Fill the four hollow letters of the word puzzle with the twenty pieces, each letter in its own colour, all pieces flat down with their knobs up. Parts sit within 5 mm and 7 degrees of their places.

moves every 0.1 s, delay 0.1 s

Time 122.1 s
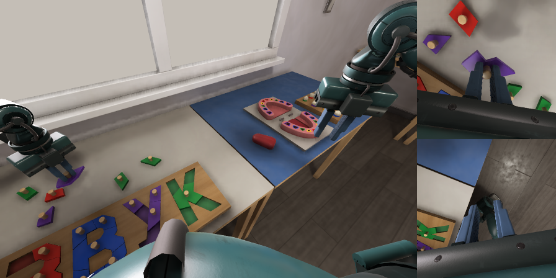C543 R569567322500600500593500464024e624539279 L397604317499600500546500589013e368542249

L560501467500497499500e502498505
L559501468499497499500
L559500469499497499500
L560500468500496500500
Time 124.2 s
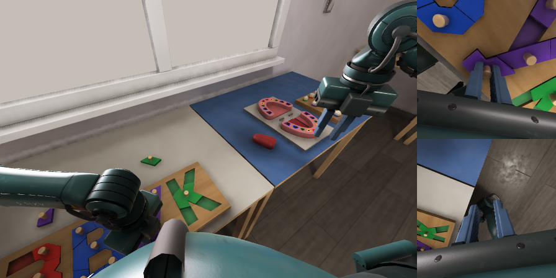C543 R569567322500600500593500464024e624539279 L462614281500600500534500594013e387552279

L500507500
L500507500
L500505500
hold
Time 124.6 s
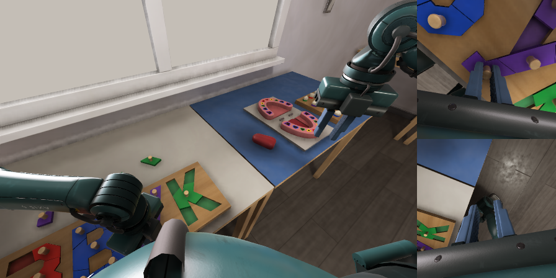C543 R569567322500600500593500464024e624539279 L462617281500600500534500594013e387554278

hold
L500501500500500500511
hold
hold
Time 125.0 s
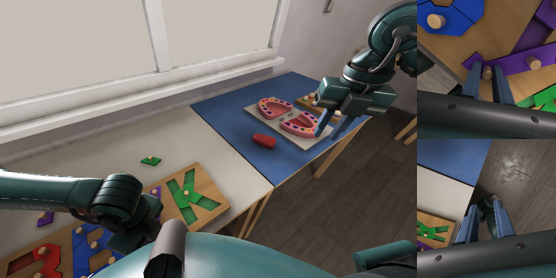C543 R569567322500600500593500464024e624539279 L462617281500600499534501594022e388554278

hold
L500494500
L500482501500499500500
L494476502500494500500
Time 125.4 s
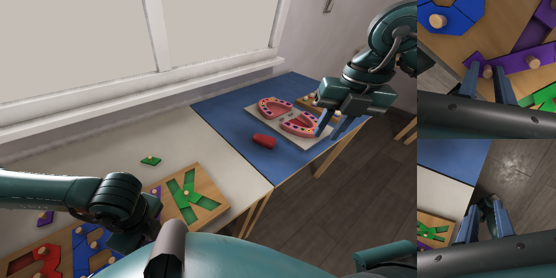C543 R569567322500600500593500464024e624539279 L462615281500600499534500594024e387554278

L484479503500485500500
L471485505500473500500
L458492508500461500500
L450497509500453501500
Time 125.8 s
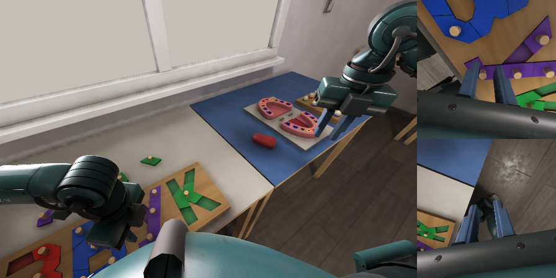C543 R569567322500600500593500464024e624539279 L453607283500600500504500600024e381549272

L447499509500451501500
L446500509500450501500e476492446
L446501509500449500500e483489450
L447500510500450501500
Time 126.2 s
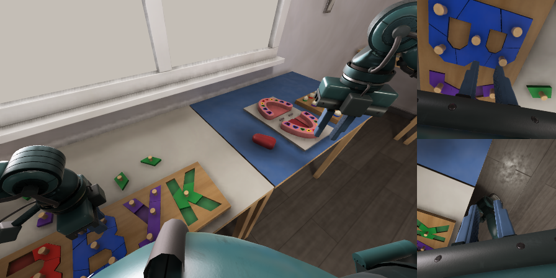C543 R569567322500600500593500464024e624539279 L430607287500600499436501577024e368546249

L447500510501450501500
L447500509500451501500
L446500510500450501500
L447501510500450501500
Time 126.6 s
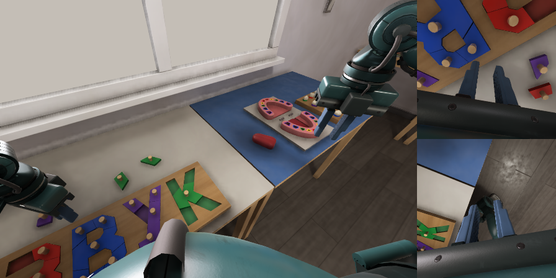C543 R569566322500600500593500464024e624539279 L407606291501600500401501511024e364543231

L449504510500452501500
L454508508500457501500
L465512506500467501500
L478512504500479501500
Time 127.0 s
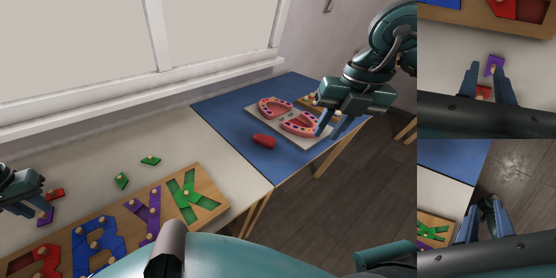C543 R569566322500600500593500464024e624539279 L386609295501600500416500446024e364542224

L491510502500491501500
L498507501
hold
L500501500501500500500
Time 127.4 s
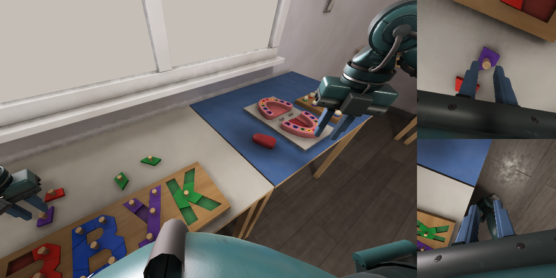C543 R569566322500600500593500464024e624539279 L382613296500600500423500436024e364543224

hold
L500500500500500500500
L501502500
L501507500
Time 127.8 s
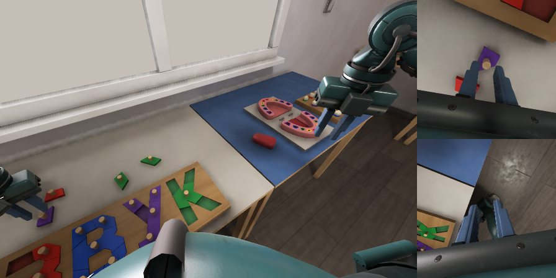C543 R569566322500600500593500464024e624539279 L382613296500600500424500435024e364543224

L501513500
L500517500
L500516500
L500511500
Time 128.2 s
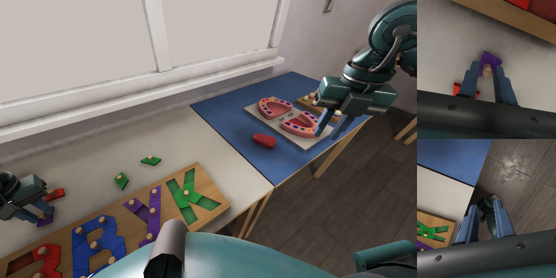C543 R569566322500600500593500464024e624539279 L382619296500600500424500436024e364544225

L500505500
hold
hold
L500503500500500500476
hold
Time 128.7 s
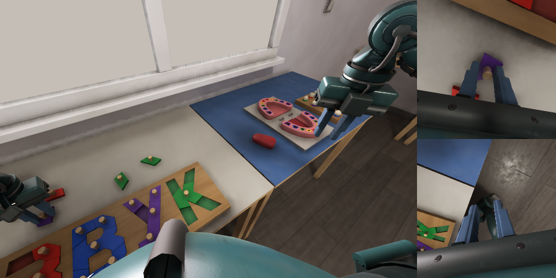C543 R569567322500600500593500464024e624539279 L382620296500600500424500436024e364545226

L499504499499500500500
hold
hold
hold
L500495499
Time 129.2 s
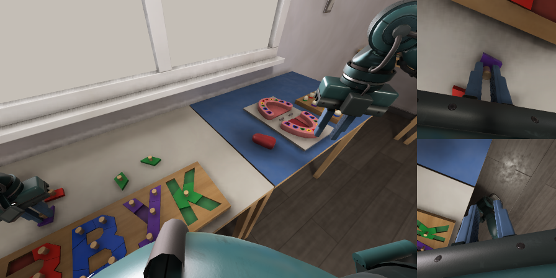C543 R569567322500600500593500464024e624539279 L382620296500600501423500436013e364545226

L500480499499501500500
L506468501500506500500
L514468501500515500500
L525476501500527500500e499494507
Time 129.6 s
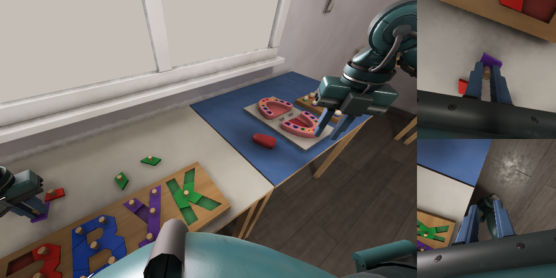C543 R569566322500600500593500464024e624539279 L384611296500600500419500441013e364543225

L537483501500539499500
L543490501500547499500
L546496501500550500500
L547500501499551500500
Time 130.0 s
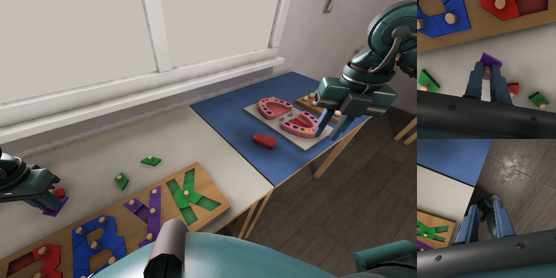C543 R569567322500600500593500464024e624539279 L400605296500600500400500497013e364542229

L547500502499550499500
L546500502500550499500e506502532
L547500501500551499500e509501536
L547500501500551499500e512503538
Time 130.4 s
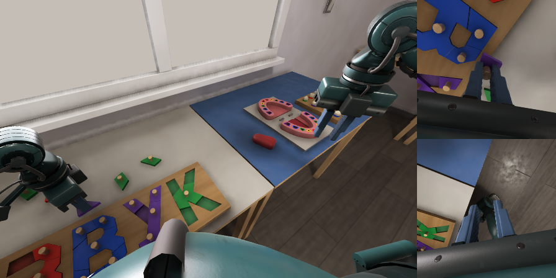C543 R569567322500600500593500464024e624539279 L420605297500600500426500567013e366544242

L547501501500551499500e515502540
L546502501500550499500e520501542
L546503501499550500500e523504543
L539505501499543499500
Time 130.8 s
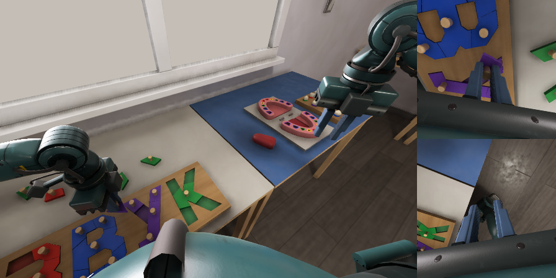C543 R569567322500600500593500464024e624539279 L441605297500600500492500600013e373545260

L530510501500533499500
L519513501500520499500
L509514500500510500500
L502512500
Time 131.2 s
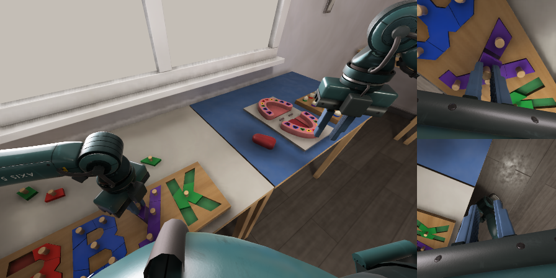C543 R569567322500600500593500464024e624539279 L452610297500600499535501594013e381548272

L500509500
L500506500
hold
hold
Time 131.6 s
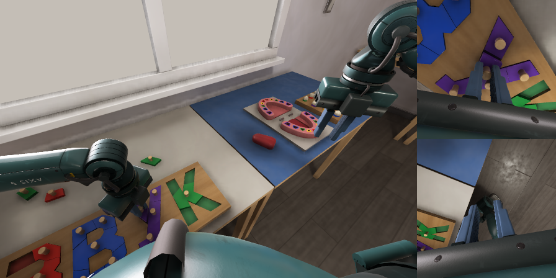C543 R569567322500600500593500464024e624539279 L452613297500600500536500593013e382550273

hold
L499502500
L499503501500501500500
L500505501
L500506500
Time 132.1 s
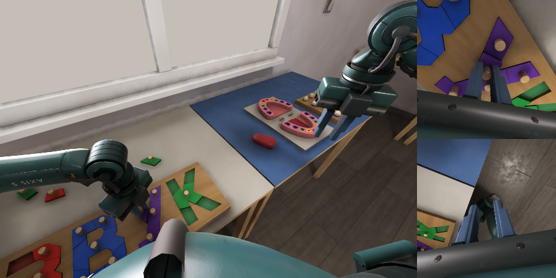C543 R569567322500600500593500464024e624539279 L452614298500600500536500593013e382550273

L500507500
L500507500
L500505500
hold
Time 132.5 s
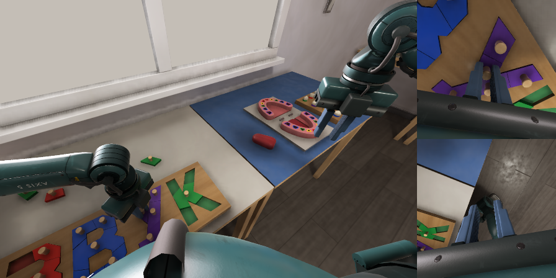C543 R569567322500600500593500464024e624539279 L452617298500600500536500593013e382552273

hold
L500500500500500500511
hold
hold
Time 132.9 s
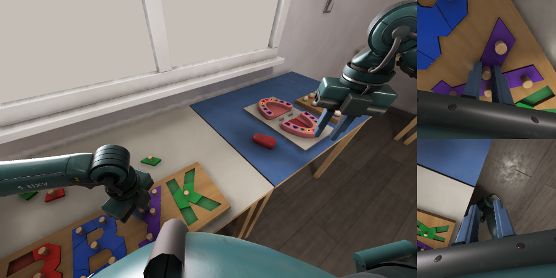C543 R569567322500600500593500464024e624539279 L452617298500600500536500593020e382552273

hold
L500498500
L500488500
L497477500
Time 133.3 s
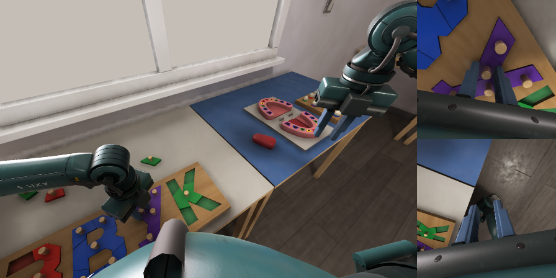C543 R569567322500600500593500464024e624539279 L452616298500600500536500593024e382552273

L486476502
L472482505
L456489508
L442494510
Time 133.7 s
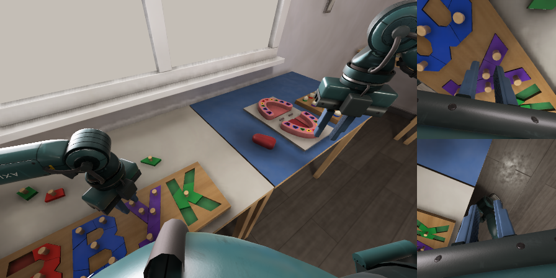C543 R569567322500600500593500464024e624539279 L444607299500600500536500593024e378547268

L435498511
L434500511e483491459
L433501511
L433500512500500500500
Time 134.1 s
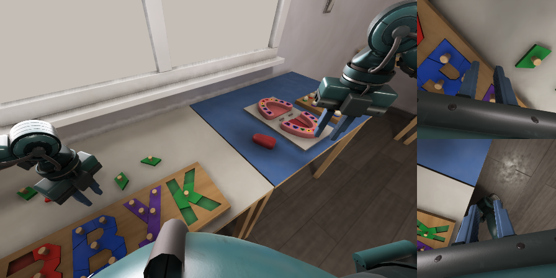C543 R569567322500600500593500464024e624539279 L416606304500600500536500593024e368544249

L434500511
L433500512
L433500512
L434501512
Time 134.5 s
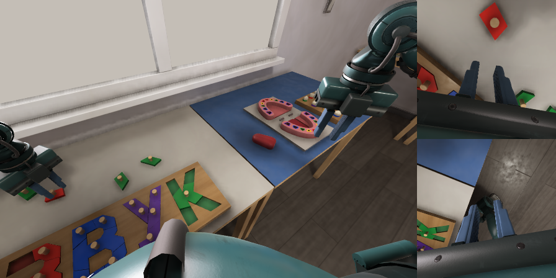C543 R569567322500600500593500464024e624539279 L387606309500600500536500593024e365543238

L435503511
L439506511
L451510509
L466513507e502501513
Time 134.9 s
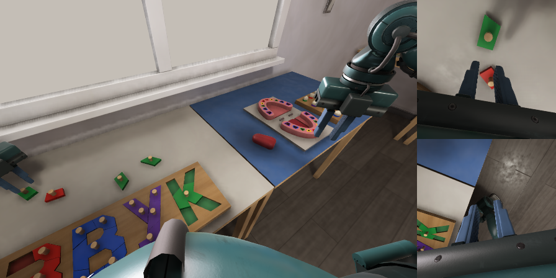C543 R569567322500600500593500464024e624539279 L359608314500600500536500593024e365543239

L481513505
L493509503
hold
hold
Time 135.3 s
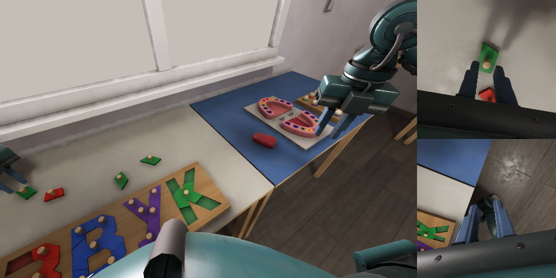C543 R569566322500600500593500464024e624539279 L352612315500600500536500593024e366543243

hold
L500505500
L500510500
L500515500
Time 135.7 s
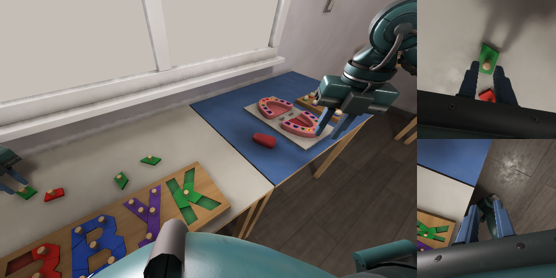C543 R569566322500600500593500464024e624539279 L352613315500600500536500593024e366544243

L500516500
L500513500
L500507501
L500503500
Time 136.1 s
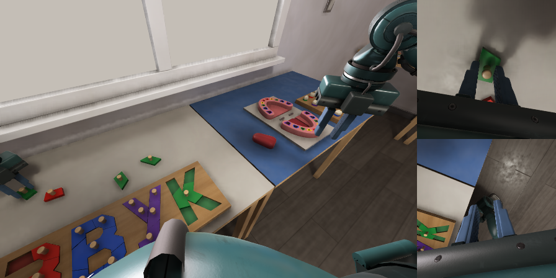C543 R569566322500600500593500464024e624539279 L352619315500600500536500593024e366545244

hold
hold
hold
L500501500500500499476
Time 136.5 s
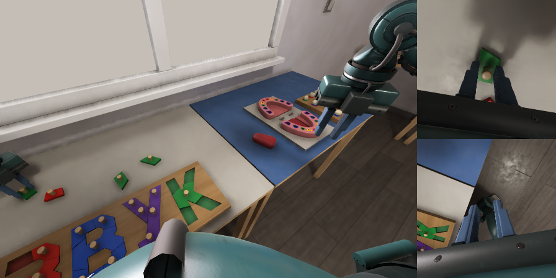C543 R569566322500600500593500464024e624539279 L352619315500600500536500593024e366546244

hold
hold
hold
hold
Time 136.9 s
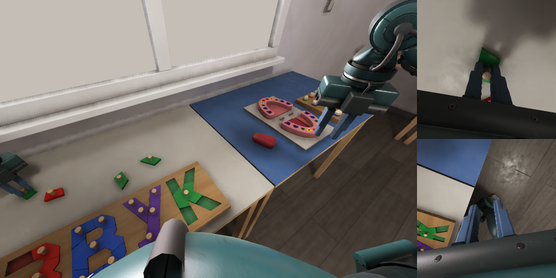C543 R569566322500600500593500464024e624539279 L352619316500600500536500593013e366546244

hold
L500493500
L501478500
L508467499500501500500
L519469497500502500500
L533476495500504500500
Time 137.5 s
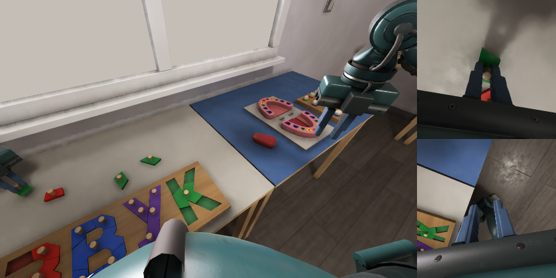C543 R569566322500600500593500464024e624539279 L354611315500600500537500593013e366543242

L548483494500506500500
L557490492500507500500
L561496491499508500500
L562500491499508500500e501497506
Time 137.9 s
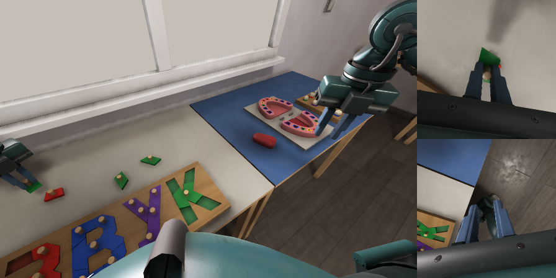C543 R569566322500600500593500464024e624539279 L372603313500600501544500590013e365542237

L562501491500507499500
L563500491500507499500
L562501491500508499500
L563501492500508499500
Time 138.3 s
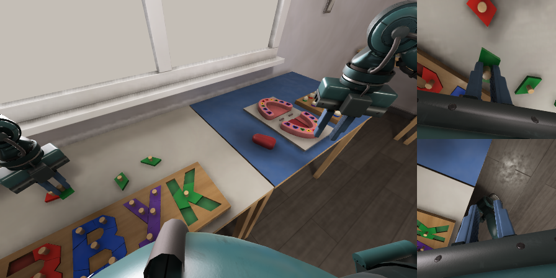C543 R569567322500600500593500464024e624539279 L399604308499600500554500584013e366542241

L563500492500508500500
L563500492500508500500e514501538
L562500491499507500500e517500541
L561500491500507499500
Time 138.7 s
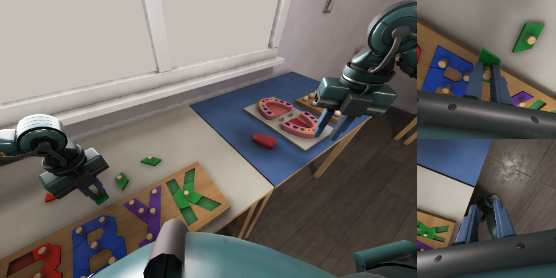C543 R569567322500600500593500464024e624539279 L426604304499600501564500577013e370543255

L561500491500508499500
L561500492500508500500
L563500492500508500500
L562501492500508500500
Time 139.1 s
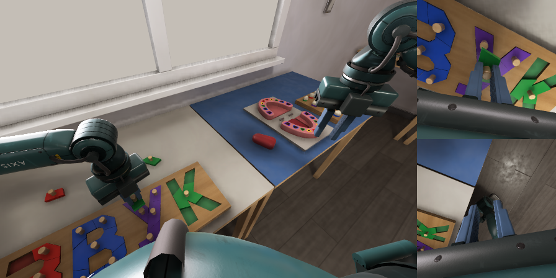C543 R569567322500600500593500464024e624539279 L453604300499600500572500569013e383545275

L559503492500507499500e550503538
L552507493500506499500
L541511494500505499500
L525514496500503499500
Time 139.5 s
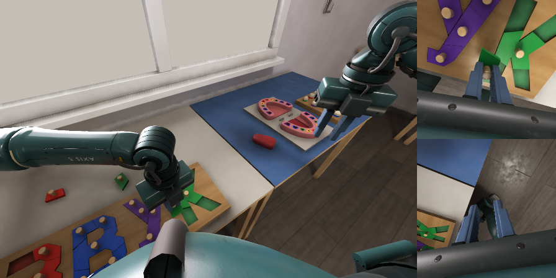C543 R569567322500600500593500464024e624539279 L479606297499600500579500561013e404547292

L511514499
L503513500500501500500
L500510500
L500506500
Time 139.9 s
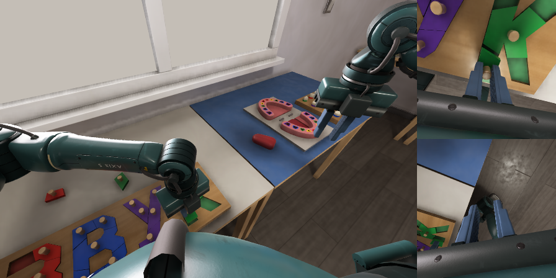C543 R569567322500600500593500464024e624539279 L485612296500600500581500559013e410551294

hold
hold
hold
L500502500
L500504500500501500500
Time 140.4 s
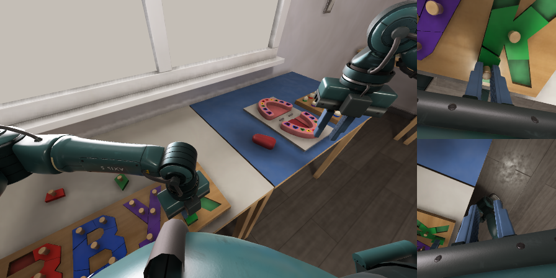C543 R569567322500600500593500464024e624539279 L485613296500600500581500559013e410552294

L500505500
L500506500
L500507500
L500507500
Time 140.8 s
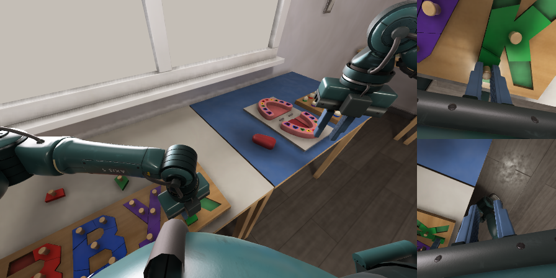C543 R569567322500600500593500464024e624539279 L485615296500600500582500558013e411553294

L500505500
hold
hold
L500501500500500500511
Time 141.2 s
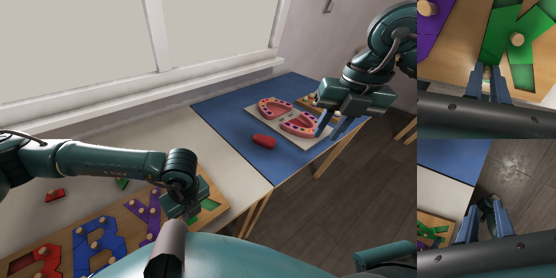C543 R569567322500600500593500464024e624539279 L485617296500600500582500558013e411554294

hold
hold
hold
L500494500
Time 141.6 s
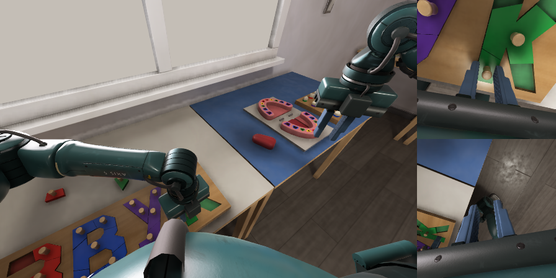C543 R569567322500600500593500464024e624539279 L485617296500600500582500558023e410554294

L499482500
L492476502500499500500
L481477504500497500500
L465484506500495500500
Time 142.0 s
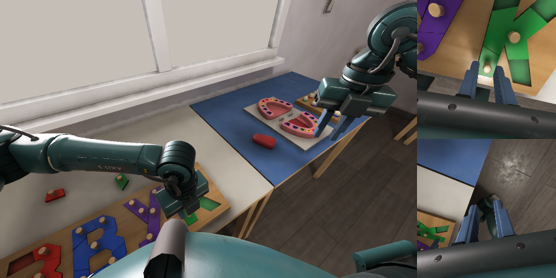C543 R569567322500600500593500464024e624539279 L484611296500600500581500558024e409551294

L450491508500493500500
L441497509500492500500
L438499510500491500500
L437500509499491500500
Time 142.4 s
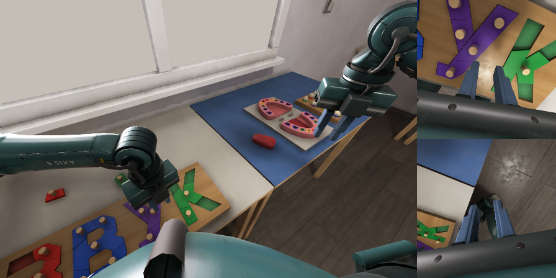C543 R569567322500600500593500464024e624539279 L464607299500600500575500566024e391547283

L436501510499491501500
L436501510500491501500
L436500510500491500500
L437500510500492500500
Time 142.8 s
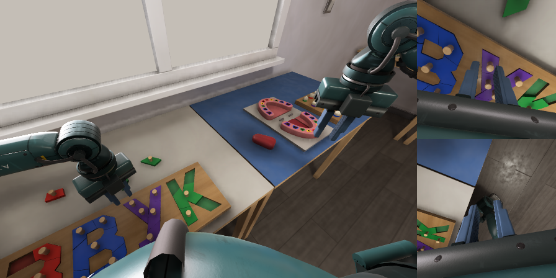C543 R569567322500600500593500464024e624539279 L436607304500600500565500576024e374545262

L437500510500492501500
L437500510500491501500e489493470
L436500510500491500500
L436502510500491500500
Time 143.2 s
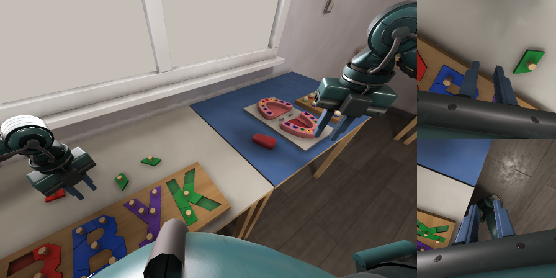C543 R569567322500600500593500464024e624539279 L409606308500600500555500583024e367543246

L438505510500491500500
L445508509500492501500
L458512507500494501500
L475513504
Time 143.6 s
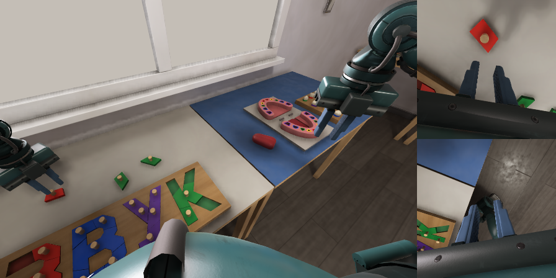C543 R569567322500600500593500464024e624539279 L383608313501600500544500590024e365543240

L489511502
L497507501
L500503500
hold
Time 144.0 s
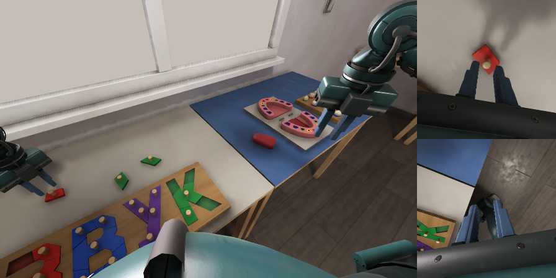C543 R569567322500600500593500464024e624539279 L376613314500600500542500591024e365544240

L501500500500499500500
hold
L500500500
L500502500
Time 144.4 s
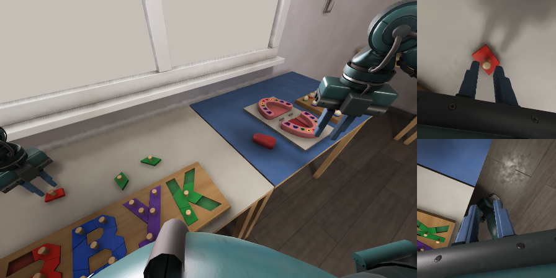C543 R569567322500600500593500464024e624539279 L376613314500600500541500591024e365544240

L500506500
L500511500
L500515500
L500515500
